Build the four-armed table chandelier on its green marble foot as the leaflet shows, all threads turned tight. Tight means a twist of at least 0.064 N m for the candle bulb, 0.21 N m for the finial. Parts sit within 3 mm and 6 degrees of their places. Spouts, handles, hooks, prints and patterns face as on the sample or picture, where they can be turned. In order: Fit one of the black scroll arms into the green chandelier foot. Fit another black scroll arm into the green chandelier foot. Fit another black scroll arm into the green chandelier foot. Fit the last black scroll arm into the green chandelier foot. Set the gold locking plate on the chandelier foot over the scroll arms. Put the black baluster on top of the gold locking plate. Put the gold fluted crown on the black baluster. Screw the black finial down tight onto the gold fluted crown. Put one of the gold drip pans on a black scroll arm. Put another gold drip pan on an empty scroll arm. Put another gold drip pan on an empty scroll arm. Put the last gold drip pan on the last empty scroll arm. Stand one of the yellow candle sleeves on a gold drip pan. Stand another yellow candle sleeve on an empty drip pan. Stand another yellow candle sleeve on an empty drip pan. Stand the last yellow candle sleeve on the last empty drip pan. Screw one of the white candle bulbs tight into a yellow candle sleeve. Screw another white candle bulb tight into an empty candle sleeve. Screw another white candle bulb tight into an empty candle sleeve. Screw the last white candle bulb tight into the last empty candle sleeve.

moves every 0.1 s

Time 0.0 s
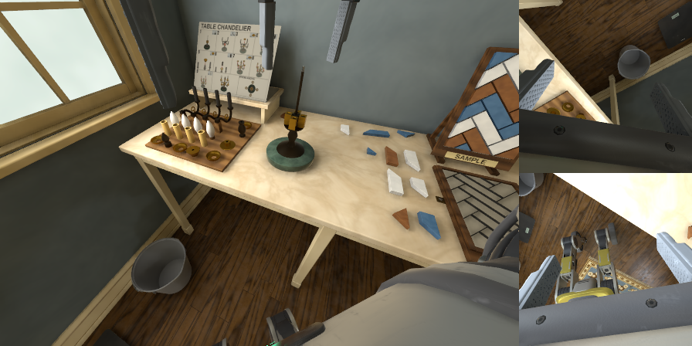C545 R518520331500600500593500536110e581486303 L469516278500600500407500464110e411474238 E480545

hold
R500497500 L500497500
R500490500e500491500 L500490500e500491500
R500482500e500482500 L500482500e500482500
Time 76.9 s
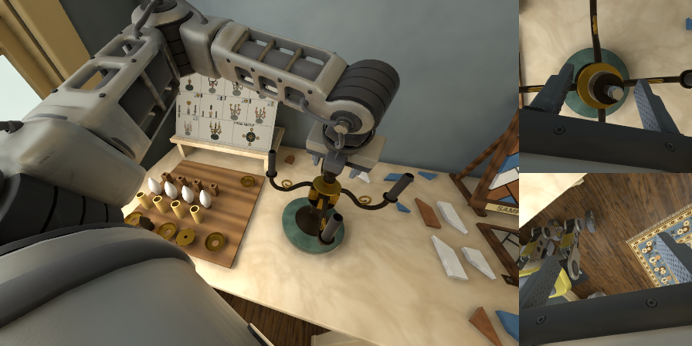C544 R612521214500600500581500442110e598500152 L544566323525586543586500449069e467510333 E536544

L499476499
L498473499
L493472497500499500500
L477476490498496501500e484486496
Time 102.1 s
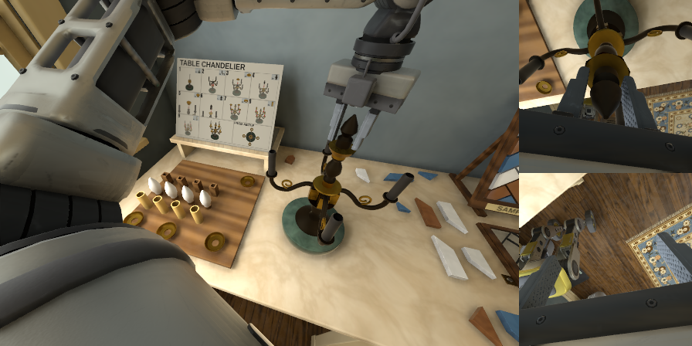C544 R612521214500600500581500442110e598500152 L542549321500600501582501443037e470496327 E536544

L500499500500447500500e500487492
L500500500500447499500
L500500500500447499500
L500500500499447500500
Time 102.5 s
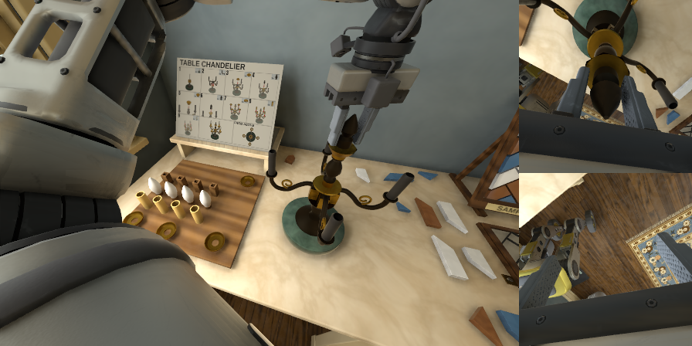C544 R612521214500600500581500442110e598499152 L542549321500600501598500520037e470491324 E536544

L500500500499450500500
L500500500500469500500
hold
L500500500500499500500
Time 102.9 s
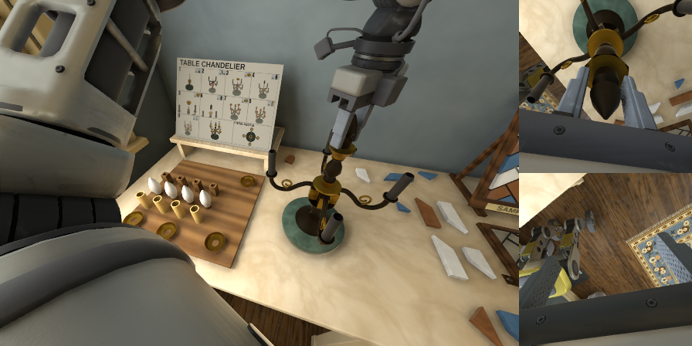C544 R612521214500600500581500442110e598499152 L542549321500600500584500555037e470489322 E536544

hold
L501500500500502500463
L500500500500512500500
L500500500500524500500
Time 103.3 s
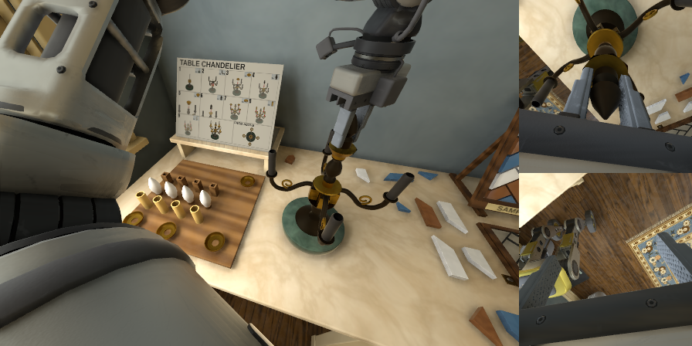C544 R612521214500600500581500442110e598499152 L542549321500600500588500548029e470489322 E536544

L500500500500538500500e500505504
L500500500500548500500
L500500500500553500500
L500500500500554500500
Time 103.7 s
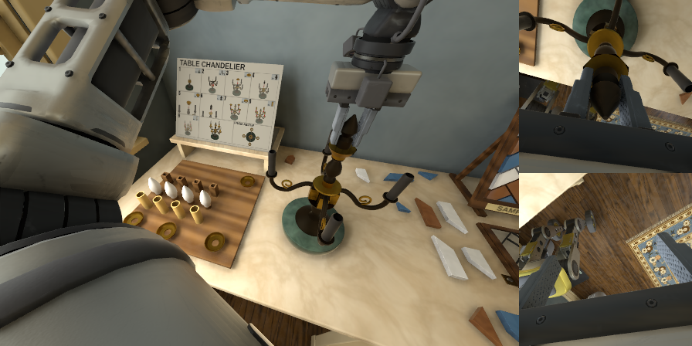C544 R612521214500600500581500442110e598500152 L542549321500600500596500472029e470493325 E536544

L500500500501554500500
L500500500501554500500
L500500500500554501500e501508504
L499500500500554501500
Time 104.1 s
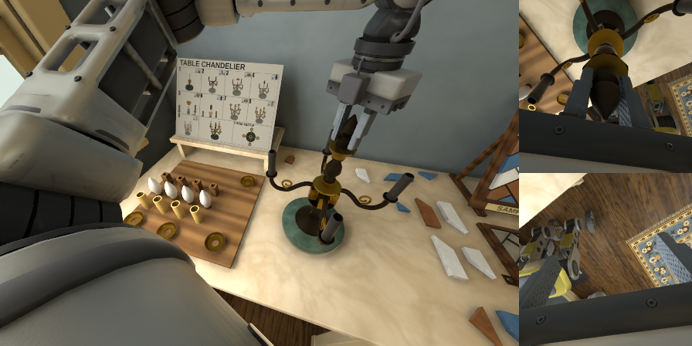C544 R612521214500600500581500442110e598500152 L543549321500600500545500411029e471498327 E536544

L499500500501554500500
L499500500501554500500
L499500500501554501500
L499500500501554501500e502506502
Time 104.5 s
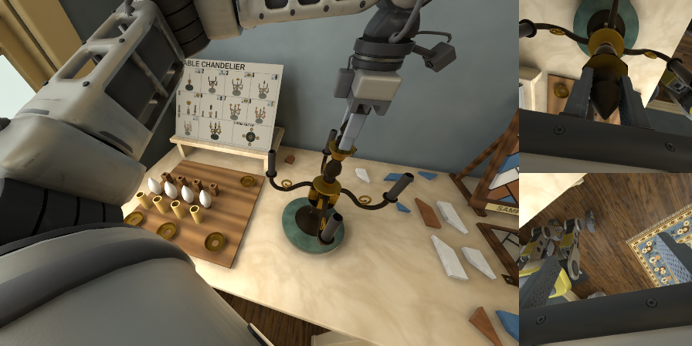C544 R612521214500600500581500442110e598500152 L542549321500600501465501406029e471502330 E536544

L500500500500554500500
L500500501500554500500
L500500501500554500500
L500500501500554500500
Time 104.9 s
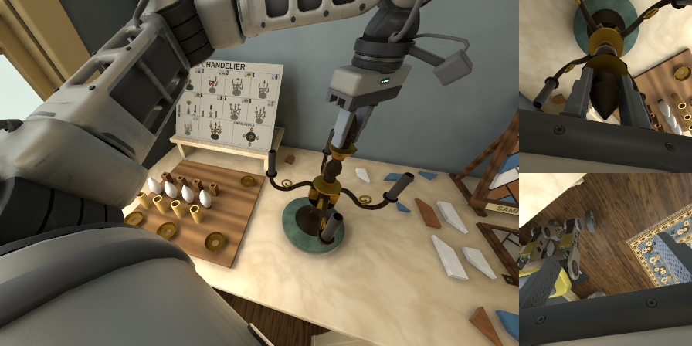C544 R612521214500600500581500442110e598499152 L543549321500600500407500463029e472506331 E536544

L500500501500554500500e501505502
L500500501500554500500
L500500501501554500500
L500500501501554500500
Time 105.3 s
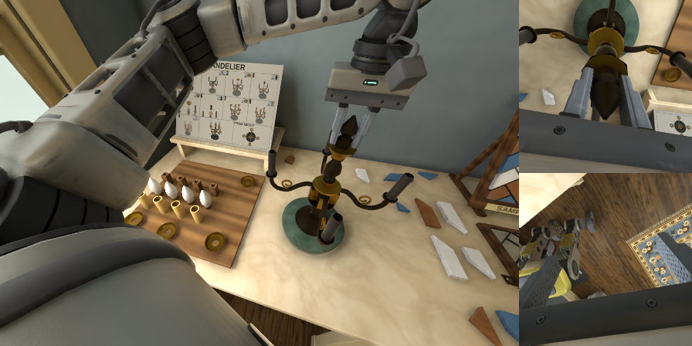C544 R612521214500600500581500442110e598500152 L542549321501600501410500543029e472509332 E536544

L500500501500554501500
L500500501500550501500
L500500501500531500500
L500500501501511500500
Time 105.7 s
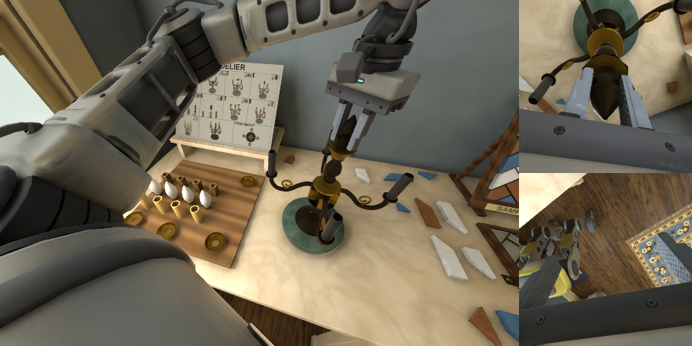C544 R612521214500600500581500442110e598500152 L542549321501600500448500586029e473513333 E536544

hold
hold
L500500501500488500510e499493498
L500500501500474500508
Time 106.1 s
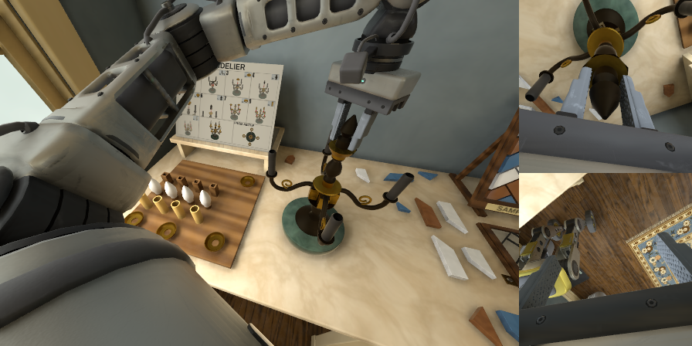C544 R612521214500600500581500442110e598499152 L542549321501600500439500579038e473511333 E536544

L500500500500461500500
L500500499500451500500
L500500499500447500500
L500500500500447500500
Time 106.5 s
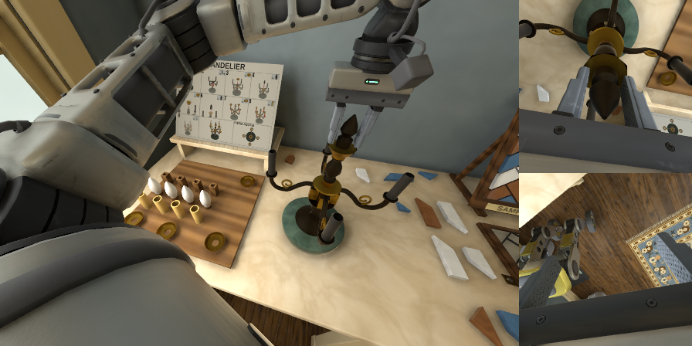C544 R612521214500600500581500442110e598499152 L542549321500600501401500517037e472509332 E536544

L500500500500446500500
L501500500500446499500e498490497
L500500500500446499500
L500499500500446500500
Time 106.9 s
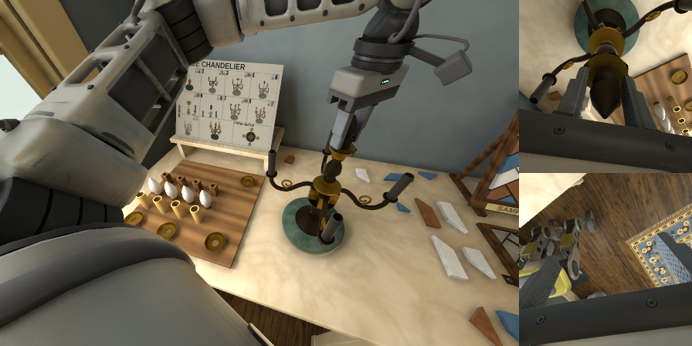C544 R612521214500600500581500442110e598500152 L542549321500600501421501439037e472505331 E536544

L500500500499446500500
L500500500500446499500
L500500500500446499500e497489496
L500500500500447500500
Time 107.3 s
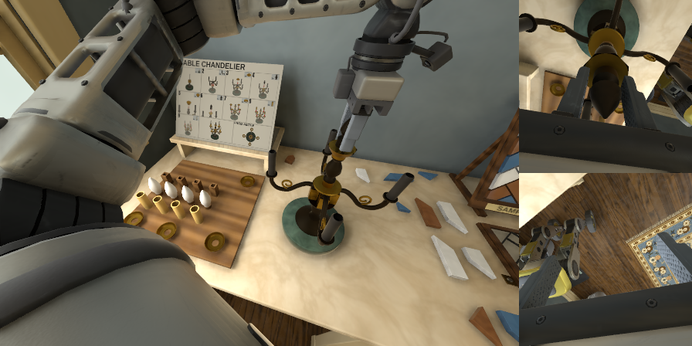C544 R612521214500600500581500442110e599500152 L542549321500600501491501400037e471502329 E536544

L500500500500447500500
L500500500500446500500
L500500500500446499500e498489494
L500500500500446499500
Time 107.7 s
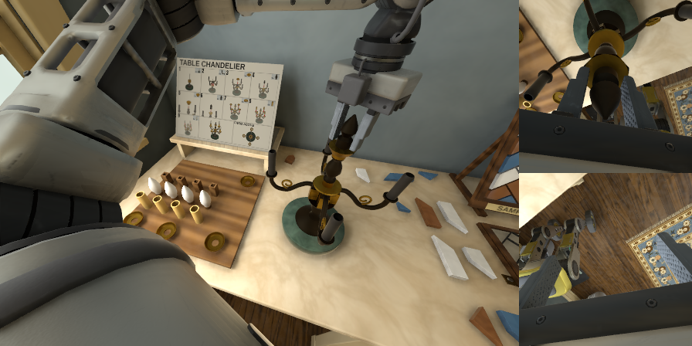C544 R612521214500600500581500442110e598499152 L542549321500600501559501419037e471497327 E536544

L500499500500446500500
L500499500500446500500
L500500500500446500500
L500500500500446500500e499487493
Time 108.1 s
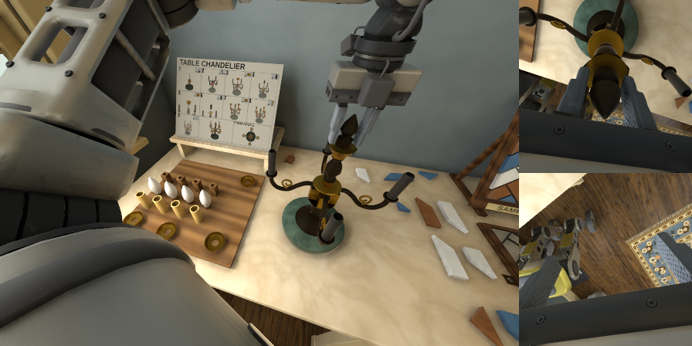C544 R612521214500600500581500442110e598499152 L542549321499600501600501499037e471493325 E536544

L500500500500446499500
L500500500500450499500
L500500500500470500500
L500500500500490500500
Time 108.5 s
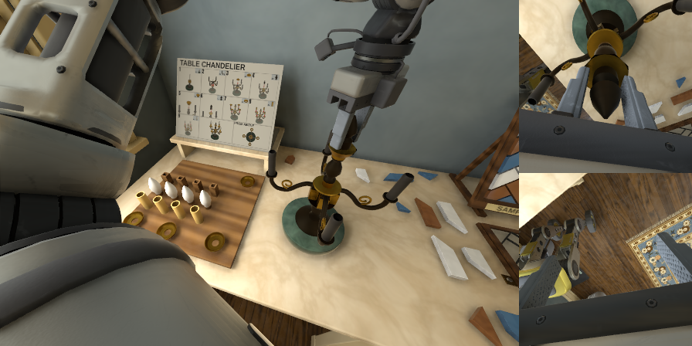C544 R612521214500600500581500442110e599500152 L542549321500600501584500554037e470489322 E536544

hold
hold
L500500500500512500463
L500500500500525500500
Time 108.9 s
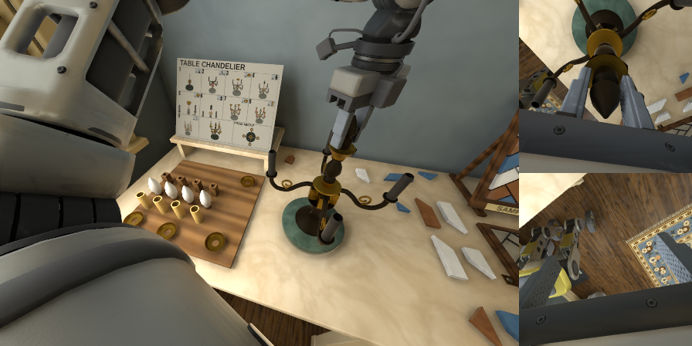C544 R612521214500600500581500442110e599500152 L542549321500600501590500543029e470489322 E536544

L500500500500538501500
L500500500500549501500
L500500500500553500500e500509505
L500500500500554501500
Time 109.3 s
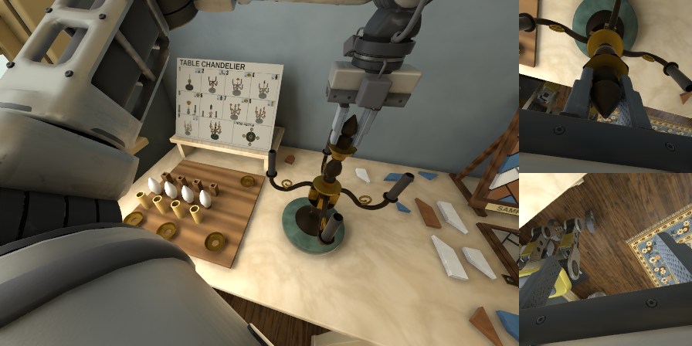C544 R612521214500600500581500442110e598499152 L542549321500600501596500472029e470493325 E536544

L500501500500554501500
L500501500500554501500
L500501500500554501500
L500501500500554500500
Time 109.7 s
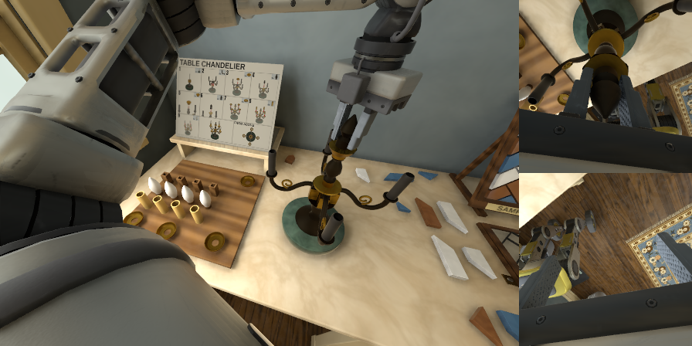C544 R612521214500600500581500442110e598499152 L542549321500600500544500410029e471498328 E536544

L500501500501554500500e500507504
L500501500501554500500
L500501500500554501500
L500500500501554501500
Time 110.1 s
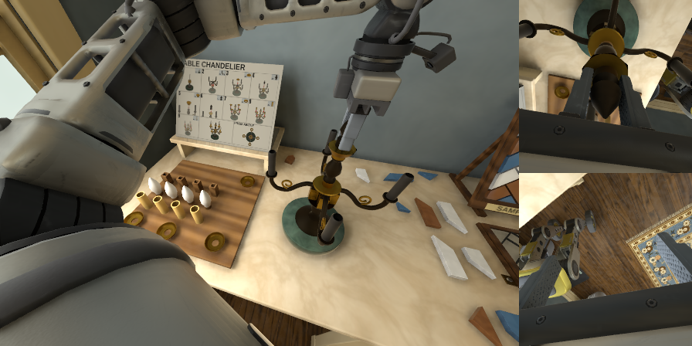C544 R612521214500600500581500442110e598500152 L542549321500600500474500403029e471503330 E536544

L500500500500554500500
L500500500500554500500e500506502
L500501500500554500500
L500501500500554500500
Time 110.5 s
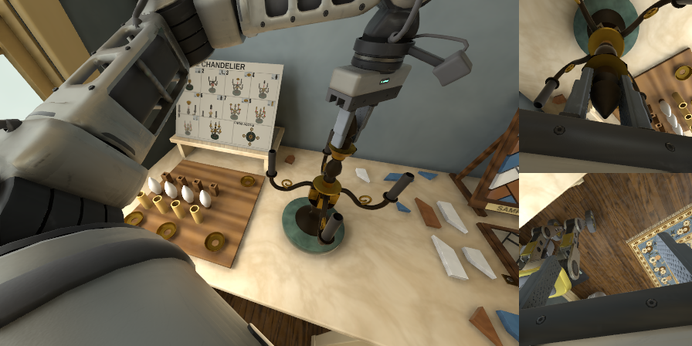C544 R612521214500600500581500442110e598499152 L542549321500600501411501454029e472506331 E536544

L500501500500554500500
L500501500500555500500
L500501500500555500500e502504501
L500501500501554501500
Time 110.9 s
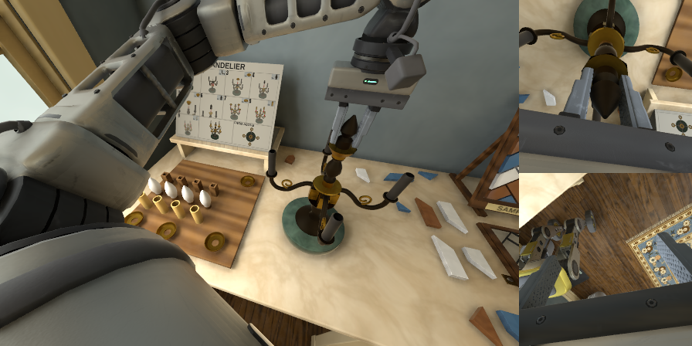C544 R612521214500600500581500442110e598499152 L543549321501600500410500544029e472509332 E536544

L500501500501554500500
L500500500500550501500
L500500500500531501500
hold
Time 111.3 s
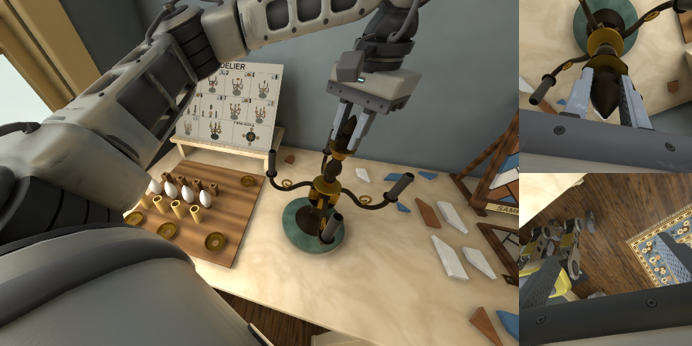C544 R612521214500600500581500442110e598499152 L542549321500600500449500586029e473512332 E536544

L500500500500502500500
hold
hold
L500500500500488500510
